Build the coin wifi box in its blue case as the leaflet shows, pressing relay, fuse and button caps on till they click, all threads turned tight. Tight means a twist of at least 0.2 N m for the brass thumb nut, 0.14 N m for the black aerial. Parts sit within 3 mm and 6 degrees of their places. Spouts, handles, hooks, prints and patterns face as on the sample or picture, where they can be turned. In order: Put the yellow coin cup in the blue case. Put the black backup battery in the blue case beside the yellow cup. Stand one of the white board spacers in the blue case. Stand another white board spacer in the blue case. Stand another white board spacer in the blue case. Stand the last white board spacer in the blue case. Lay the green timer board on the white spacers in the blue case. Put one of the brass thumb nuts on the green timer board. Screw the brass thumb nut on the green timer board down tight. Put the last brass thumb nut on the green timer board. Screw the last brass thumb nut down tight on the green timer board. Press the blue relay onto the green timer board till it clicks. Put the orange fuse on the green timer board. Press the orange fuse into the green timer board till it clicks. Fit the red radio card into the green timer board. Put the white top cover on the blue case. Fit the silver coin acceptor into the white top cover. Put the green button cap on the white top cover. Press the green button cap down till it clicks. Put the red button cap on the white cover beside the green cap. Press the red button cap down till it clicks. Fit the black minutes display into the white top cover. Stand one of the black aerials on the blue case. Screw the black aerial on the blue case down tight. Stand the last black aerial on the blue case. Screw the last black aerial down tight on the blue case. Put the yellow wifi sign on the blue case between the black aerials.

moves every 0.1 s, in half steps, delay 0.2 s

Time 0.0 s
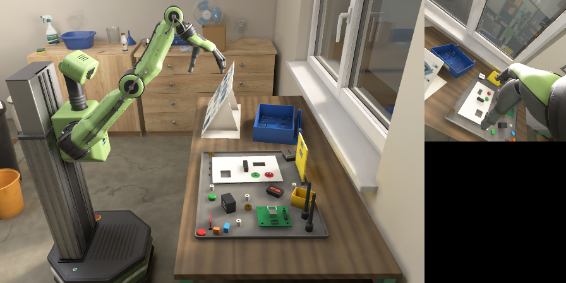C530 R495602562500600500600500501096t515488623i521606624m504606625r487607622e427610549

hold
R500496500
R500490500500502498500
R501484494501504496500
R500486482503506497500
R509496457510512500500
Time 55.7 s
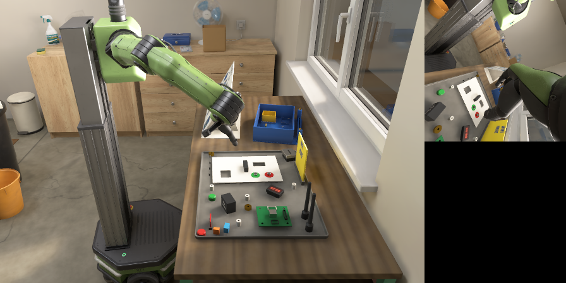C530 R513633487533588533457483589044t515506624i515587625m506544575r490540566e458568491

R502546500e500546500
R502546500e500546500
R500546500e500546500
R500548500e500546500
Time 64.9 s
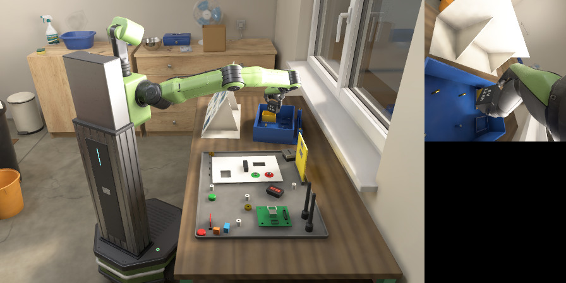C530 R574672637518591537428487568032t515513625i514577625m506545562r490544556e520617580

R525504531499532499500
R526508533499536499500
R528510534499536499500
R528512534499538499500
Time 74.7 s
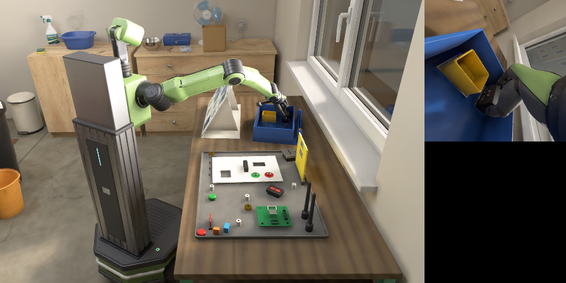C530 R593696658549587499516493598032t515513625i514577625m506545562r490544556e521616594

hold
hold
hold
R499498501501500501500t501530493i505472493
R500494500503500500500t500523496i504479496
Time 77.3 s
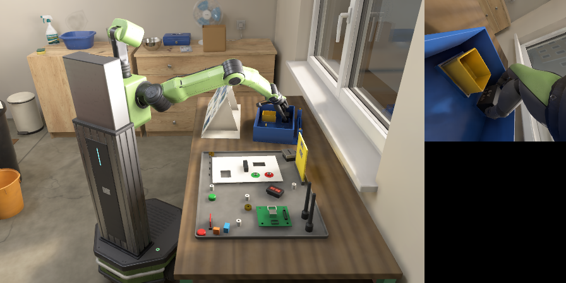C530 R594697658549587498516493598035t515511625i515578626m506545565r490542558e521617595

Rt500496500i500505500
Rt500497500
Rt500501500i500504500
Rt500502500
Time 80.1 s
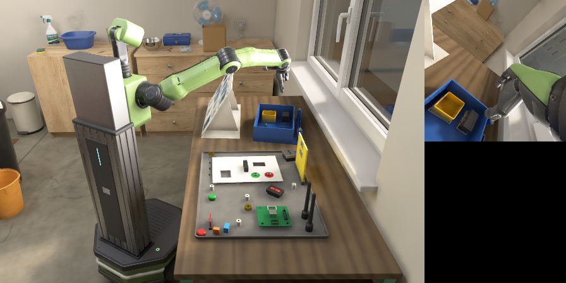C530 R587659663517598509513488598040t515509625i515585625m506543574r490540566e516605599

hold
hold
hold
hold
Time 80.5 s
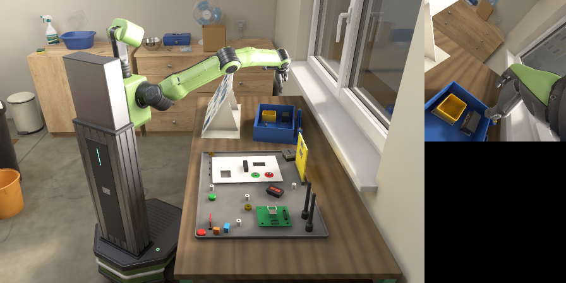C530 R586659664515598509514489598040t515509625i515585625m506543574r490540566e516605599

Ri500501501m500500501
Rt500495501i502506501m499501512
Rt500488501i505513501m498512533
Rt500482499i506517499m499542547
Rt500485497i507513498m501555537
Ri504507498m502544518
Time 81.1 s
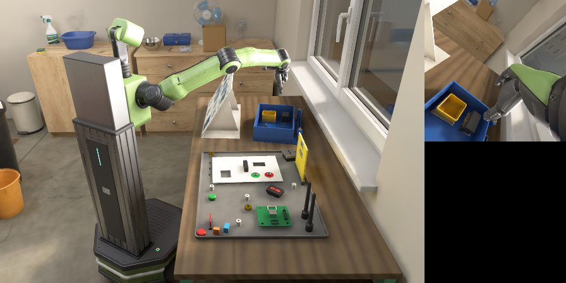C530 R586659664516598509514488598057t515500626i518596626m505548598r490540566e516605599

Rm502527502
hold
hold
hold
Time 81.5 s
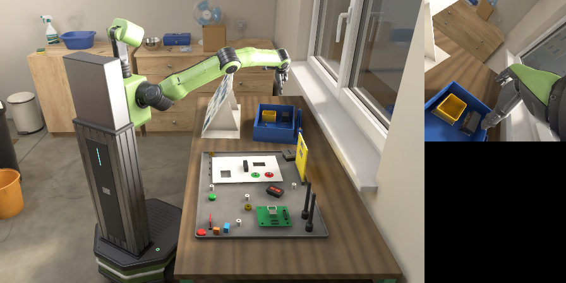C530 R586659664516598509514488598096t515488623i523603625m506602626r490540566e516605599

hold
B500500498
B500500492
B500500482
B500500473
R500498497 B500500464
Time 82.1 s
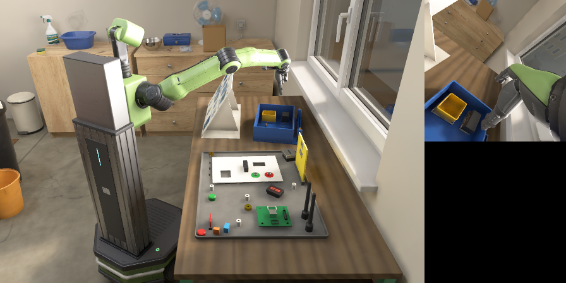C530 R587659662516598509515489598096t515488623i523603625m507606625r490540566e516605598

R500498497 B500500456
B500500448
R500500497 B500500442
B500500436
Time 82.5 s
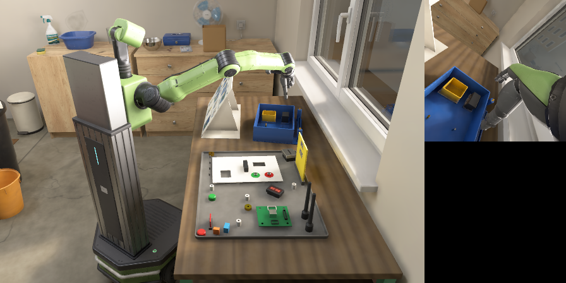C530 R591659643516598508524489596096t515488623i523603625m507606625r490540566e515605586

B500500430
B500500425
B500500421
R499498497499502502500 B500500418
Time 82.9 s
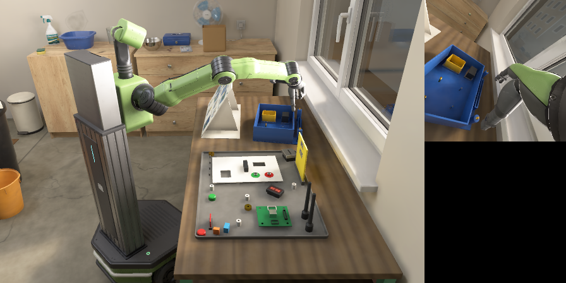C530 R595659606517598505541489590096t515488623i523603625m507606625r490540566e510605565

B500500416
R500500500500500500500 B500500415
B500500415
B500500415
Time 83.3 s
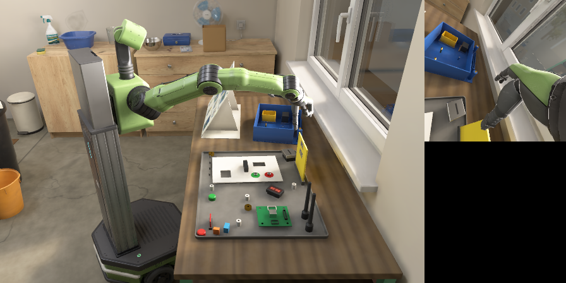C530 R590659559517599500562489578096t515488623i523604625m507606625r490540566e498605539

B500500416
B500500419
B500500423
B500500428
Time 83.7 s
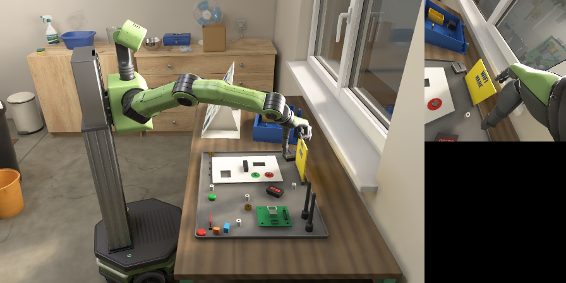C530 R573659513517598496579489560096t515488623i523604625m507606625r490540566e478605516

B500500433
B500500439
R502498502 B500500446
R503498503 B500500453
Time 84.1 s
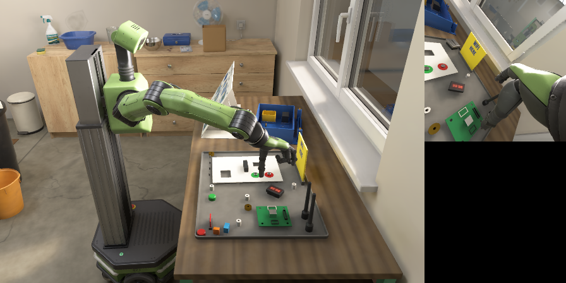C530 R549659477516598493590489542096t515488623i523604625m507606625r490540566e457605500

B500500461
B500500469
R501500502 B500500478
B500500487
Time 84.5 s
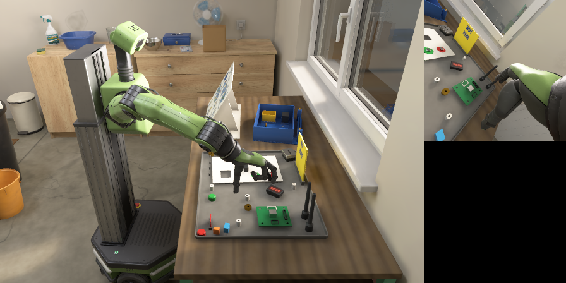C530 R530659457515598490595489529096t515488623i523604625m507606625r490540566e442605492

R503500503
hold
hold
hold
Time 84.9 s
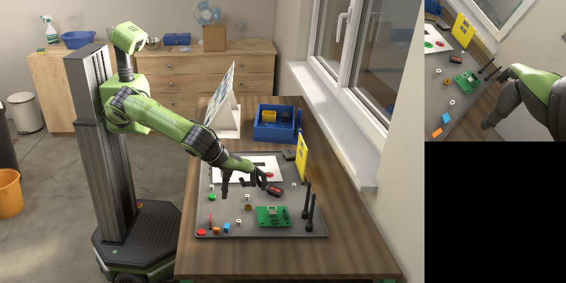C530 R523659451514598490596489524096t515488623i523604625m507606625r490540566e437605491

hold
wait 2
R500508511505502502500t500513502i501493501m500493500
R499518520510506505500t500518502i501488501m500488500
R500534528515510505500t500516501m500488500
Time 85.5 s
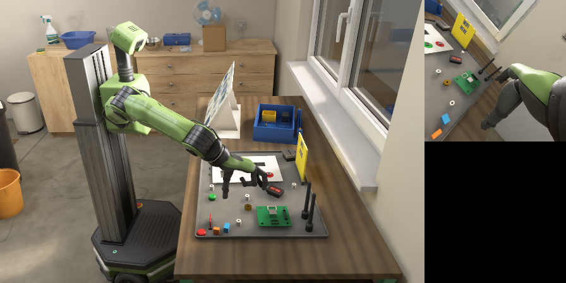C530 R523659451514598490596489525096t515488623i523604625m507606625r490540566e437605491

R500550532517512506500t500512500m500488500
R499568535517512506500t500513500i500494499m500488500
R499580535513514506500t500516500i500491499m500488500
R497586531509514505500t500513500i500490499m500488500
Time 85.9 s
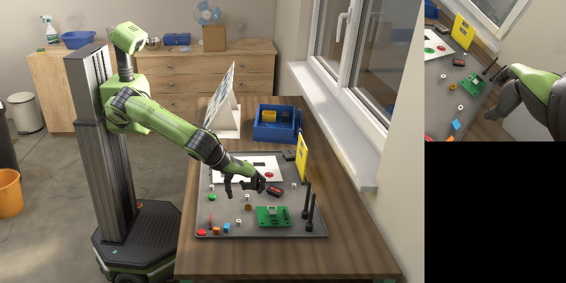C530 R523666457510599499598490518070t515507624i524592626m507592625r490540566e437606490

R495586526505512502500t500510500i500489500m500488500
R492576518501510502500t500501500i500488500m500488500
R490564513498508501500t500502500i500488500m500495500
R490548508t500502500i500495500m500496500
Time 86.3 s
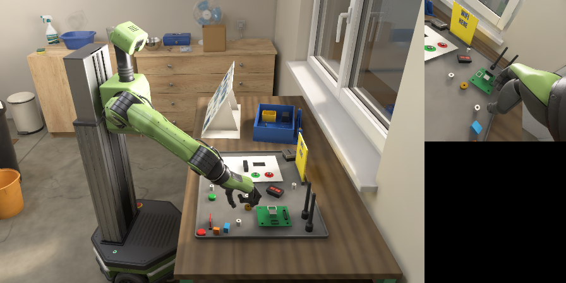C530 R523683463507600505599492508041t515523625i524580625m507576625r490540566e437609488

R493534505498504501500t500499500i499500500m500499500
R497518503498502501500t501504499i499499500m500496499r500500499
Rt500501500i500497500m500499500r500500501
Rt500504499i500498499m500498499r500500499
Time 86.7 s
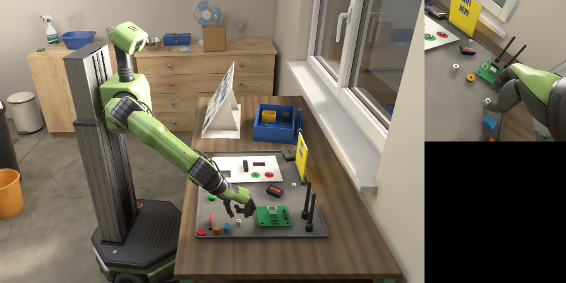C530 R521694465507600504600493503031t515524625i524571625m506569625r490540566e436612487

R500498500t500505499i500498499m500498499r500500497
Rt500499500i500499500m500501500r500500501
Ri500500501r500500501
Rr500500502
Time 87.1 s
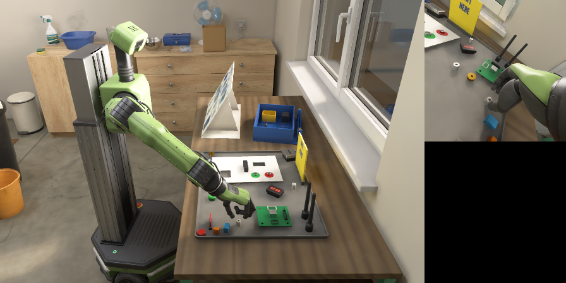C530 R521695465507600504600493503025t515528624i523568625m506567624r490540565e437613487

hold
R500500500
hold
hold
hold
R498500501
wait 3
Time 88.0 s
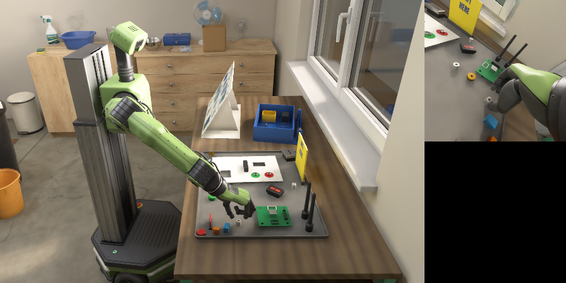C530 R521695465507600504600493503028t515525624i523568626m507569625r490540566e437613487

R501516502496502501500
R501532504494506502500
R501538504494508502500
R501530502496508501500t500504500i500495500m500497500
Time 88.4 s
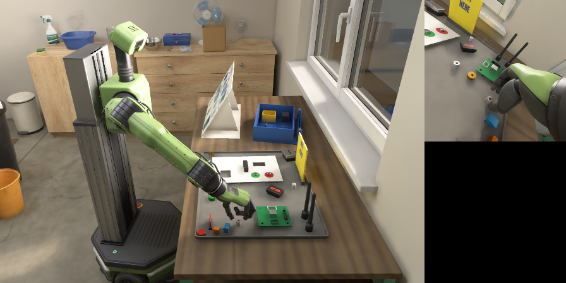C530 R521697466506600502600494503028t515525624i523568626m506569625r490540566e437613487

R501516502498506501500t500505500m500496500
Ri500494500m500496500
Rt500504500i500494500m500496500
Rt500503500i500494499m500496500
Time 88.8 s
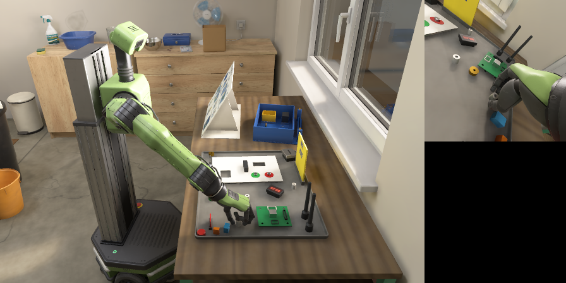C530 R521702466505600500600495498021t515529624i523564626m506565625r490540566e439614487

Rt500503500i500494499m500496500
R500500500t500504500i500495500m500496500
Rm500496500
Rt500499500i500496500m500495500
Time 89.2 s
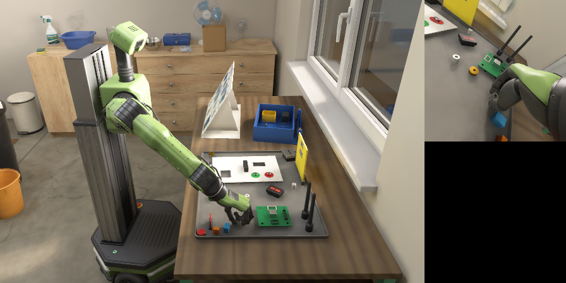C530 R521702466505600500600495498011t515532624i523557625m506561625r490540566e439614487

R500498500t500503499i500499499m500499499
R500484500502496499500t501510497i499497498m500498498r500500498
R499466498505492496500t501515496i499497498m499497498r500500497
R499446498509490496500t501512496i499496498
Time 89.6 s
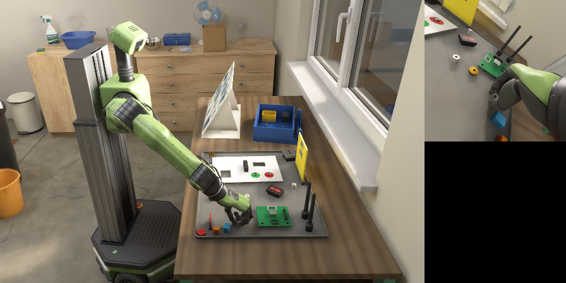C530 R521702466505600500600495498009t515532624i524555625m507559625r490540566e439614487

R499432498510488498500i499494498m500494498r500500497
R502420499511486500500t501510497r500500497
R502414499511488500500
R500410500509490501500t501511497m499494497r500500497
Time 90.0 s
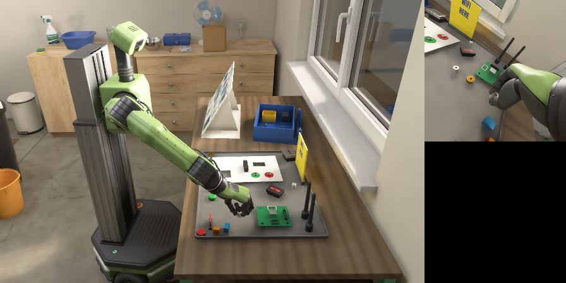C530 R521690465507600507600493505007t515536624i524556625m506559625r490540562e436612487

R500414500507492502500t501512496
R500424500505494502500i498494498r500501497
R502436499503496503500
R500452496t501512496r500501498
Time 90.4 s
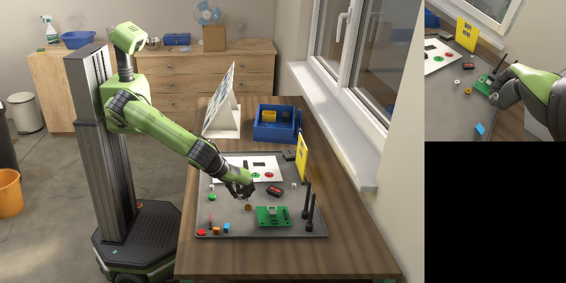C530 R521672466506599513599493512006t515535624i524555625m506559625r490540559e435607489

R502466493
R500482496
Ri499493497r500502499
hold
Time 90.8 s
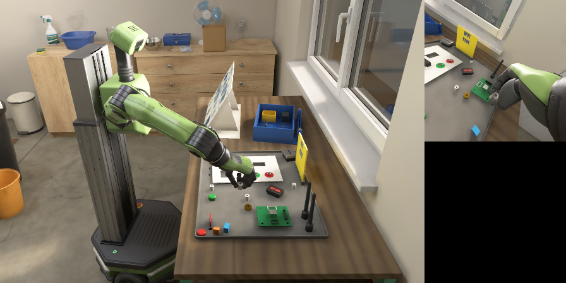C530 R521663465504599514599494513006t515535624i523555625m506559625r490541557e436604491

R500500500
hold
B500500504
B500500513
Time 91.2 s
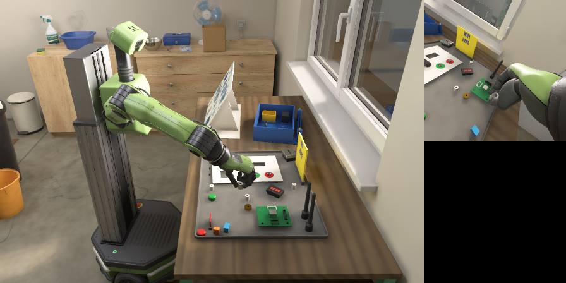C530 R521663465504599514599494513006t515535624i524555625m506559625r490543556e436604491

B500500524
R503500503498500501500 B500500534
B500500542
B500500551
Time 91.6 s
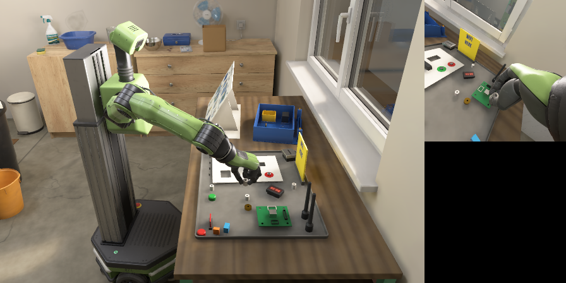C530 R527663470504599514598494517006t515535624i524555625m506559625r490543556e440604492

R501500502 B500500558
B500500565
R501500504 B500500571
B500500576
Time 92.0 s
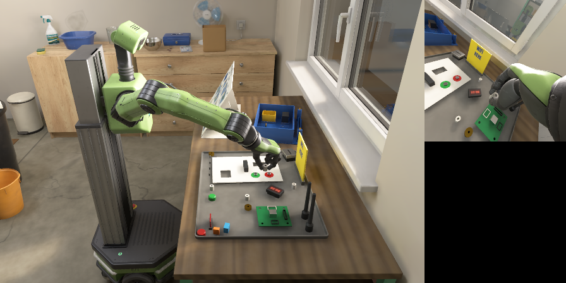C530 R546663492502599514594494532006t515535624i524555625m506559625r490543556e456604500

B500500580
R500498502 B500500582
B500500584
B500500584
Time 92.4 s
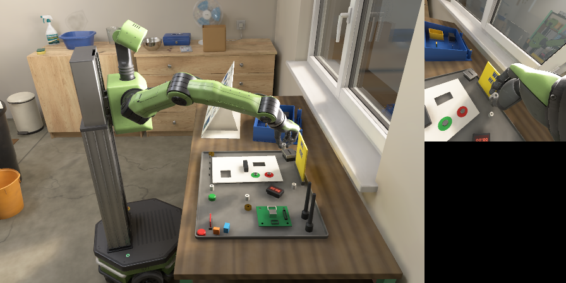C530 R568663529498599514585494553006t515535624i524555625m506559625r490543556e477604516

B500500584
B500500582
B500500579
B500500575
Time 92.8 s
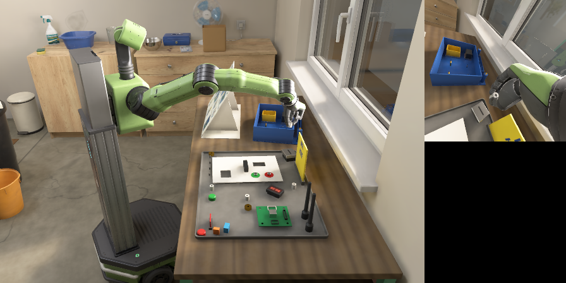C530 R581663573495599513570494572006t515535624i524555625m506559625r490543556e496604538

B500500569
B500500563
B500500555
R499500497 B500500548
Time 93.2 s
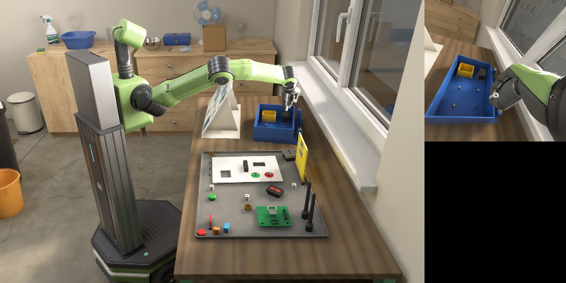C530 R583663613492599512553494585006t515535624i524555625m506559625r490543556e508604562

B500500539
R499500497 B500500530
B500500520
R500498497 B500500510
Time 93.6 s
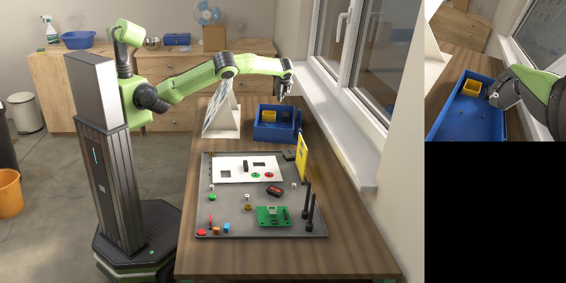C530 R581663638491599511541494591006t515535624i524555625m506559625r490543556e513604579

R501498496
hold
hold
R499500502500500500500
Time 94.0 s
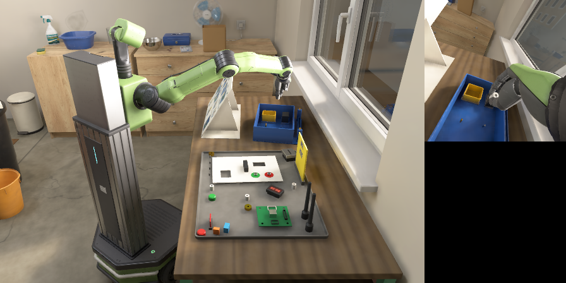C530 R580663643490599511539494592006t515535624i524555625m506559625r490543556e514604583

hold
hold
R509514495500502497500
R519530489498504496500
R522552484498504493500
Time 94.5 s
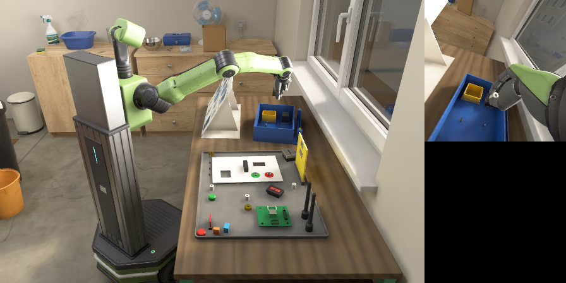C530 R580663642491599511539494592006t515535624i524555625m506559625r490543556e514604583

R521568483496504492500
R517580478496504492500
R514584475496506492500
R510580477496506492500
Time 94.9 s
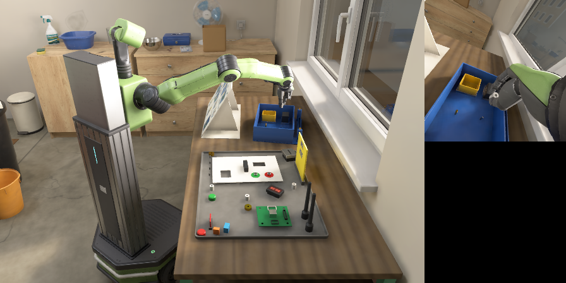C530 R584675639496600509541494591006t515535624i524555625m506559625r490543556e516608582

R506568479495504493500
R504552482497504495500t500512496
R501538488498502496500
R501520493
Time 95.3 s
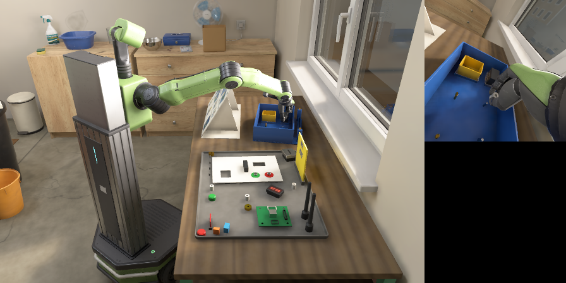C530 R587690634501600506544495590006t515535624i524555625m506559625r490543556e518614579

R500506497498500499500
hold
R499500502
hold
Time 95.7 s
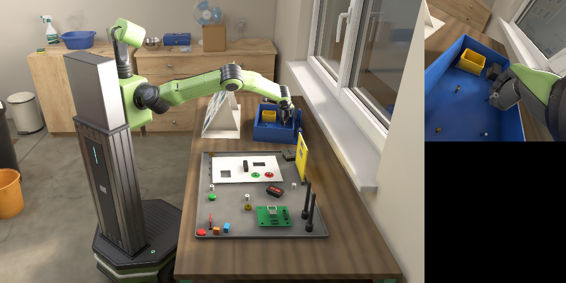C530 R587694632503600505545495589006t514536624i524555625m506559625r490543556e519616578

hold
hold
hold
R499498502
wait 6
R499506504502504501500
R497512508502508501500
R498514506500508500500
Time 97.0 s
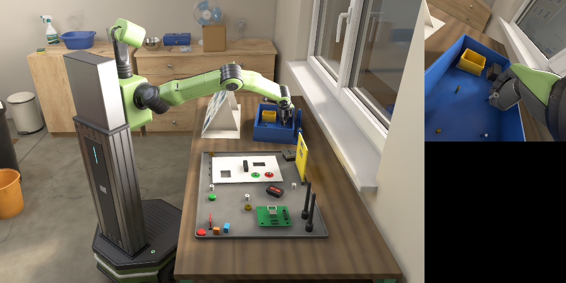C530 R587694633503600505545495589006t514536624i524555625m506559625r490543556e519616578

R499510502500506500500
R500508500
R500508500500504500500
R499506502
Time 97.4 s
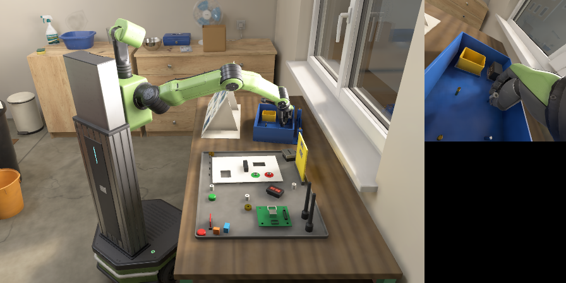C530 R586696634502600505549494587006t514536624i524555625m506559625r490543556e519616579

hold
hold
hold
hold
